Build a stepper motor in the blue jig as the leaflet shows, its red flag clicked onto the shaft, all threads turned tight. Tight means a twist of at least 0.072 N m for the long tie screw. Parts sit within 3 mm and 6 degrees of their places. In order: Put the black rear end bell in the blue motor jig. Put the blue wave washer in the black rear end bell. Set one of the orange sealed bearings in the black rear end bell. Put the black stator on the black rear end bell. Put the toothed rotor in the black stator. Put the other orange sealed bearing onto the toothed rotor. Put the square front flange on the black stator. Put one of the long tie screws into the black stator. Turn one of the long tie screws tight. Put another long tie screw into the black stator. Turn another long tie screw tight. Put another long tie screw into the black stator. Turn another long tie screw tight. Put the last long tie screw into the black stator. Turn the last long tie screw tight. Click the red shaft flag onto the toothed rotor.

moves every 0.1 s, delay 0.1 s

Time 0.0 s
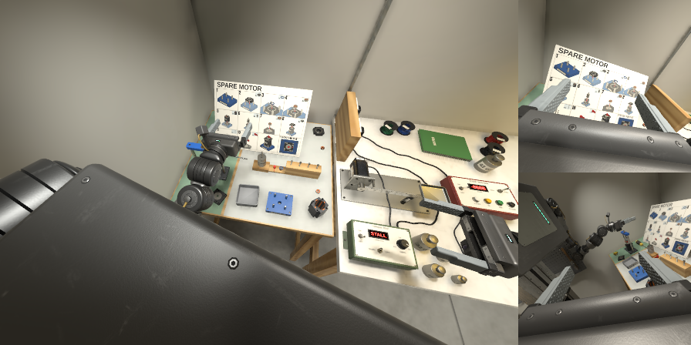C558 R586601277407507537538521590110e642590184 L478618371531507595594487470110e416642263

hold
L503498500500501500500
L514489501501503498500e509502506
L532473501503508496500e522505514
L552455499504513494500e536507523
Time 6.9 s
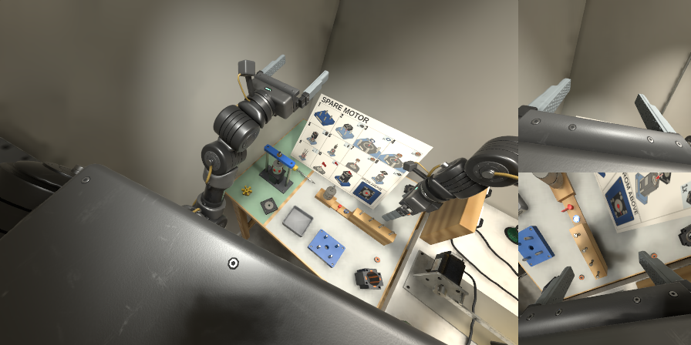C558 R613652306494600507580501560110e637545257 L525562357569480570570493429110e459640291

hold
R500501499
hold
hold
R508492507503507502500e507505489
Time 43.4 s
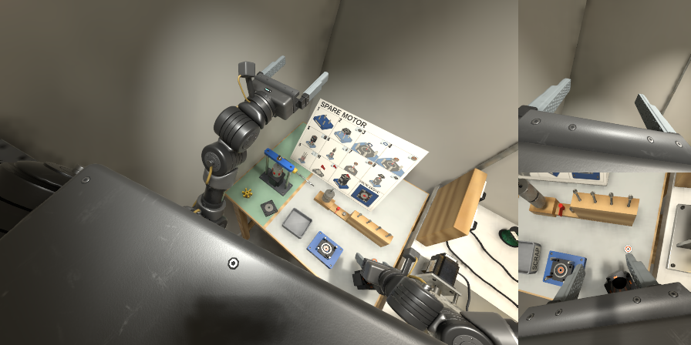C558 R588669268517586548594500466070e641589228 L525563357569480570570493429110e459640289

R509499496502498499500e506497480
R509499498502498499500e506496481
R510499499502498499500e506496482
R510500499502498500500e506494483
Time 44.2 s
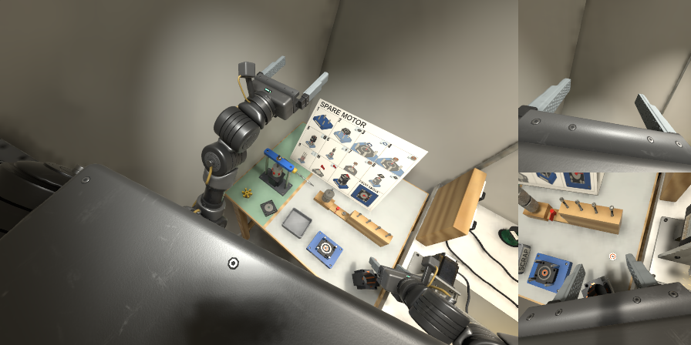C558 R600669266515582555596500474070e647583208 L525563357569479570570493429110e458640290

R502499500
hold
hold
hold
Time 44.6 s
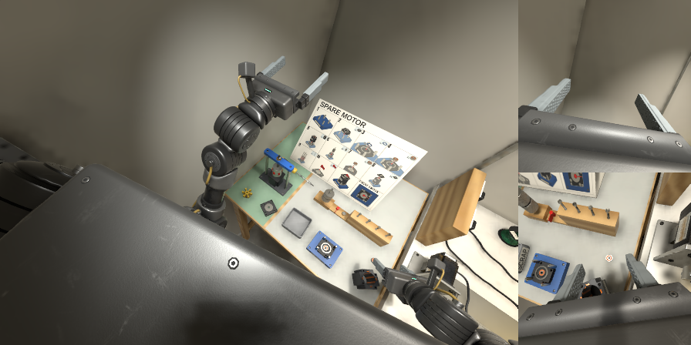C558 R601669265515582556597500474070e647582206 L525563357569480570570493429110e459640290

R492500496493498502500
R486500493487496504500
R484498492483496504500
R486498489482496503500e494459574
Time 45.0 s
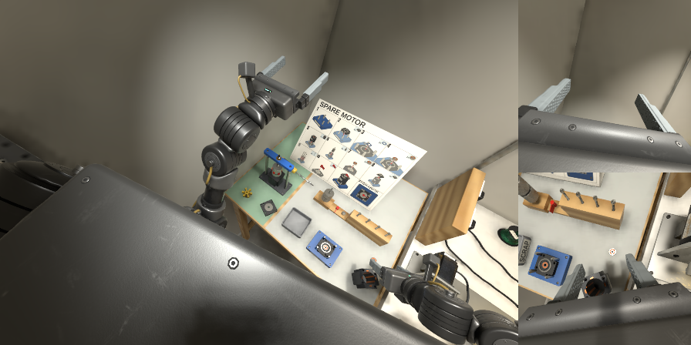C558 R595669264508589545598502478070e649572221 L525563358569479570570493429110e458640291

R488498488481496502500e485467574
R486501485478495502500e476476575
R483506483474495503500e468484575
R486511485475495502500e472495556
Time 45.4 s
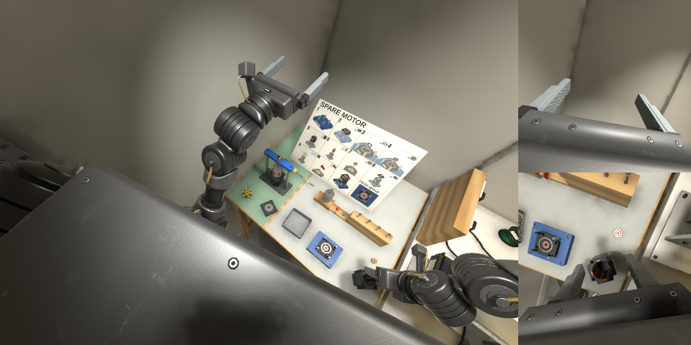C558 R590670259502598519599501485070e642563248 L525563358569479570570493429110e459640290

R491514491480496501500e481508530
R496513495487497501500e491511511
hold
hold
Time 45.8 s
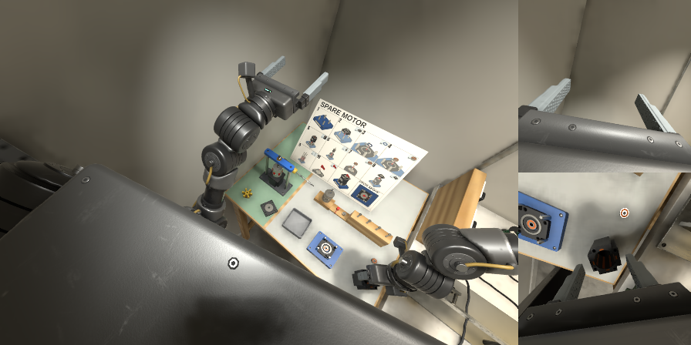C558 R587675256500600500599500489070e637566255 L525563357569480570570493429110e459640290

hold
hold
hold
hold
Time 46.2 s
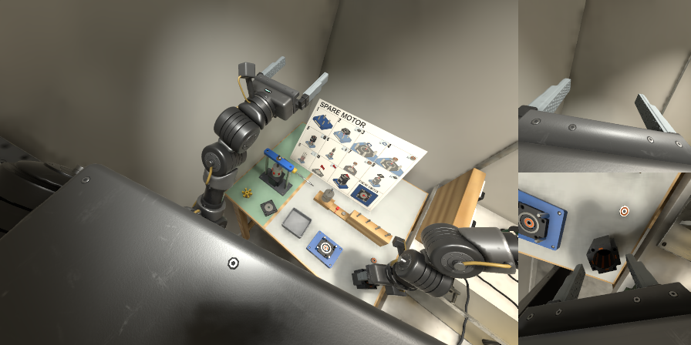C558 R587674256500600500599500489070e637566255 L525563357569480570570493429110e459640290

R500510500500498500500e501513494
R500519501500496500500e502524488
R500525500e501531484
R500523500e502528483
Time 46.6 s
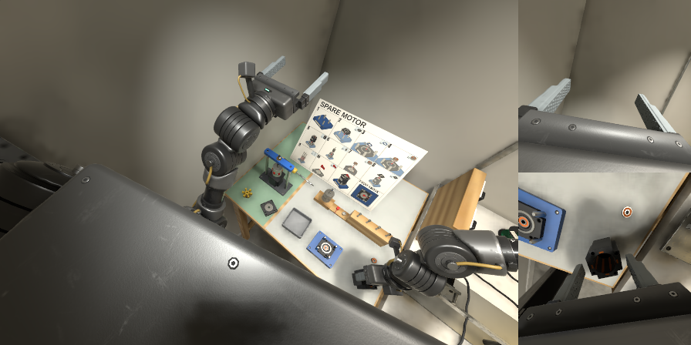C558 R587680256500600500600500492070e637573252 L525563357569480570570493429110e459640290

R500517499e502521486
R500508500501500500460e500513490
R499502501501500500460e501505495
R500500500500500500460e500502498
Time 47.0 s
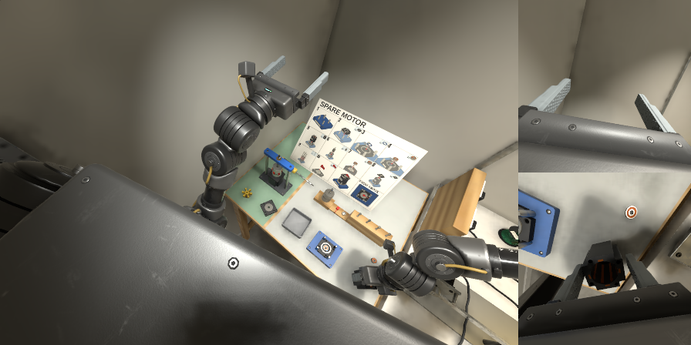C558 R587685256500600500600500493070e638578248 L525563357569480570570493429110e459640290

R500500500
R500500500500500500460
R500500500500500500490
R500499500500501500490
R500495500500505500490e502501495
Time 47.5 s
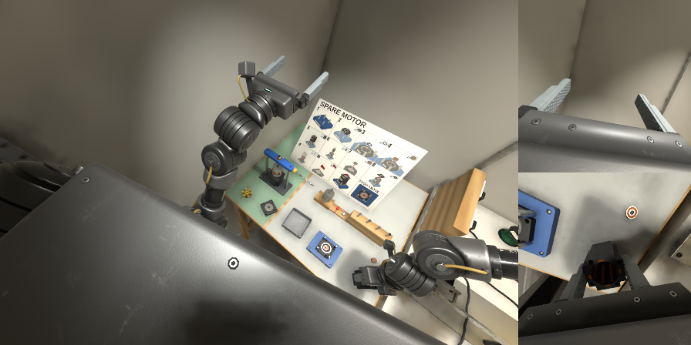C558 R587685256500600500600500492056e638579247 L525563357569480570570493429110e459640290

R499489501500511500500e503501493
R495483504500519500500e502497499
R491480507500526500500
R488478510500531500500
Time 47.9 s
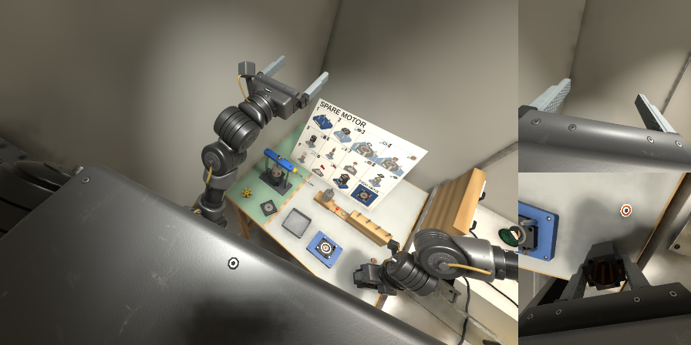C558 R586681257500600500596500474056e638578247 L525563357569480570570493429110e458640290

R486480512500532500500
R485484514500533499500
R484487514500533500500
R484488514500534500500
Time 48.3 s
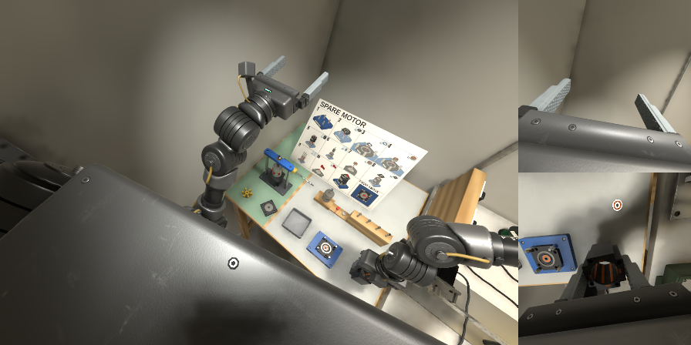C558 R581675262500600500576499435056e634576255 L525563357569480570570493429110e459640290

R484488515500534500500e485494522
R483489515500533500500e484494523
R482490515501533500500e484494522
R482491515500533500500
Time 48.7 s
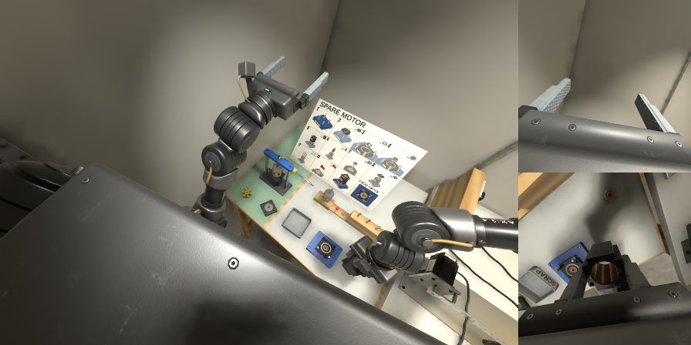C558 R575671268500600500538500408056e628575263 L525563357569480570570493429110e459640290

R483491516500533500500
R483492516500534500500e483493520
R483493515500534500500e481493520
R482495515500533500500e481496518
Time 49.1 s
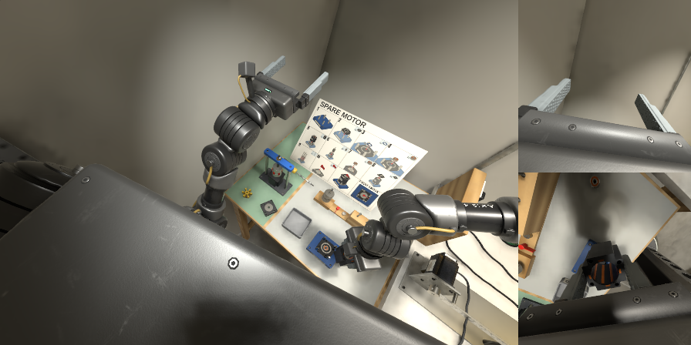C558 R568669274500600500493500400056e621573271 L525563357569480570570493429110e459640290

R482497515500533500500e484501514
R483501514501532500500e485505511
R486506512501531500500e486507509
R491509508500525500500
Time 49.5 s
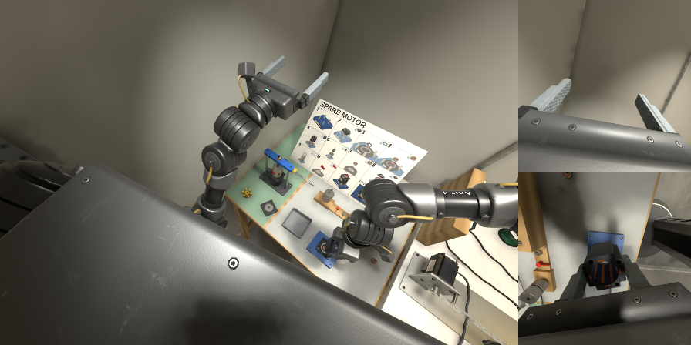C558 R562669279500600500455500411056e617574275 L525563357569480570570493429110e459640290

R496509504500518500500
R499505501500509500500
hold
hold
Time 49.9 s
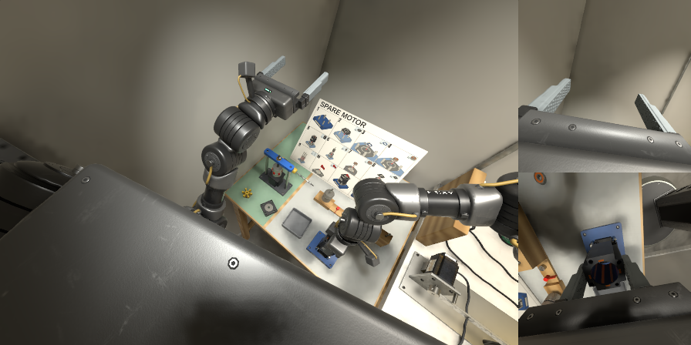C558 R559673282500600500433500426056e614578276 L525563357569480570570493429110e459640290

R499497500500500500500
hold
R500498500500501500500
R500499499
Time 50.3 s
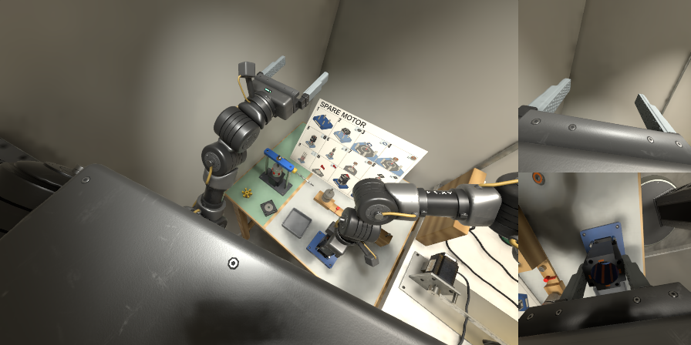C558 R559673282500600500432500426056e614578276 L525563357569480570570493429110e459640290

R500500499
R499501499
R499502499
R499503499
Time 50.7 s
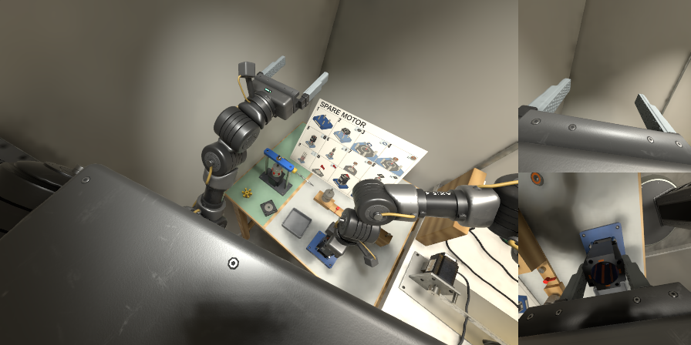C558 R559674282500600500432500427056e614578276 L525563357569480570570493429110e459640290

R500503500
R500503500
R500503500
R500503500
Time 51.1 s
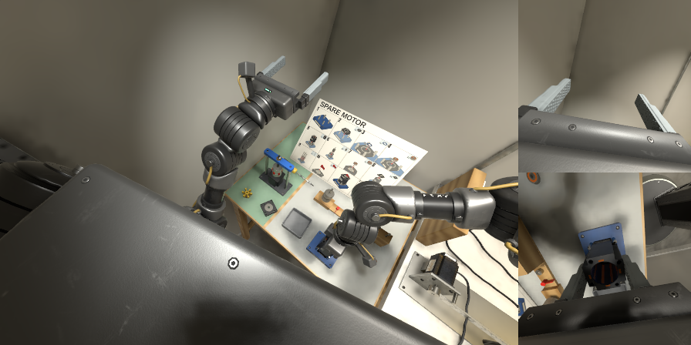C558 R559676282500600500432500427056e614581275 L525563357569480570570493429110e459640290

R500503500
R500503500
R500503500
R500504500
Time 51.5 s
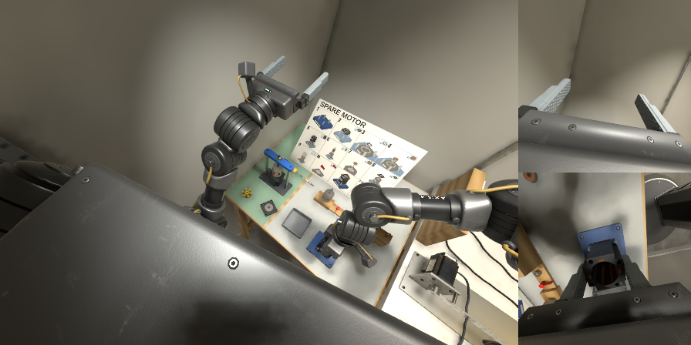C558 R559678282500600500432500427056e614582275 L525563357569480570570493429110e459640290

R500498500500500500500
hold
hold
hold
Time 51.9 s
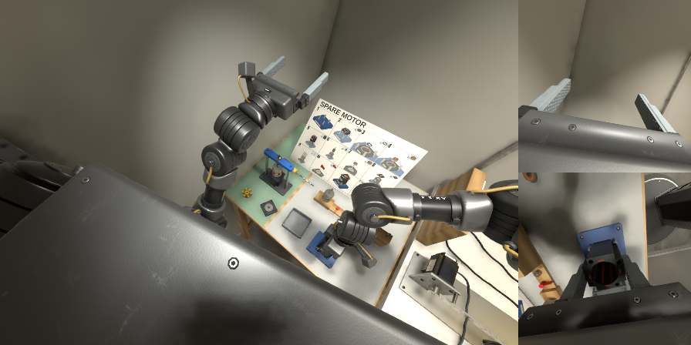C558 R559678281500600500432500427056e614582274 L525563357569480570570493429110e459640290

hold
hold
R500498500500501500510
R500500500
hold
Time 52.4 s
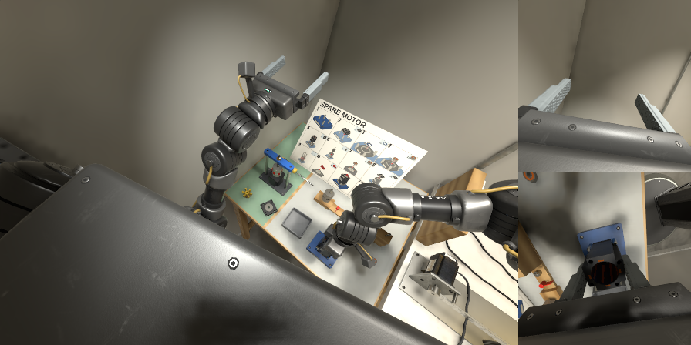C558 R559678282500600500432500427056e614582275 L525563357569480570570493429110e459640290

hold
hold
hold
R500486500
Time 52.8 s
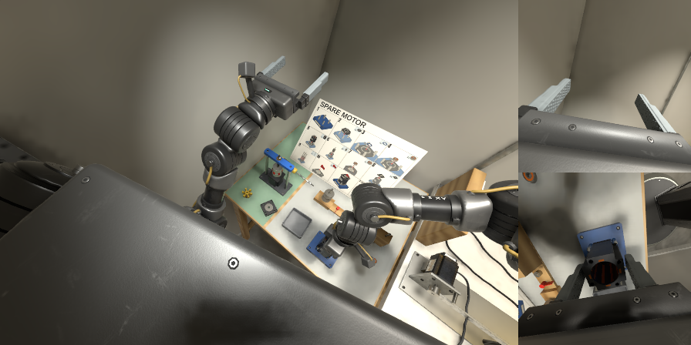C558 R560678282500600500431500427066e614582275 L525563357569480570570493429110e459640290

R500473500500498499500
R500469502499488498500
R500476505497477496497e487471519
R501481509496471495500e484471520
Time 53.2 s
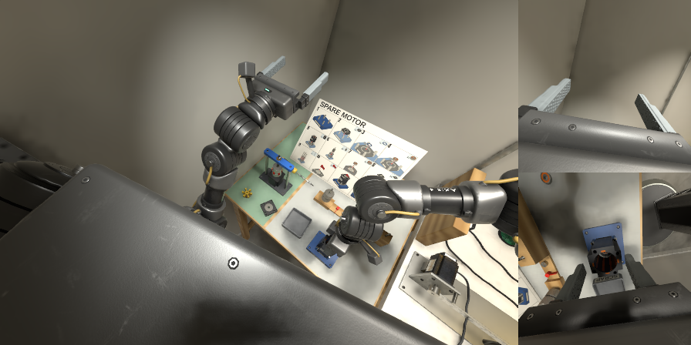C558 R560667283502600499443501418066e612573279 L525563358569479570570493429110e459640290

R503485513497469495500e484475517
R504488515498468495496e480474517
R504490517498468494492e479472518
R504490518499469494500e478474516
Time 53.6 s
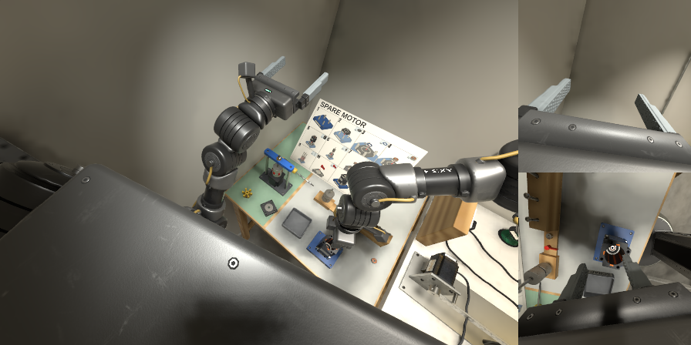C558 R561663287510600498478500402055e607565284 L525563357569480570570493429110e459640290

R503491519500469494496e483483511
R504492519501468494500e485488508
R504493519501468494496e487488507
R504495519502469495500
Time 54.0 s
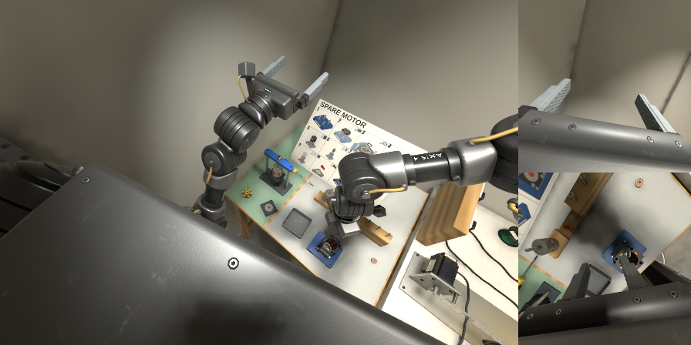C558 R563659296518598505527500404047e599556290 L525563357569480570570493429110e459640290

R504494520502469495496
R504495520503468495500
R503495520504468495496
R503495520504468496500
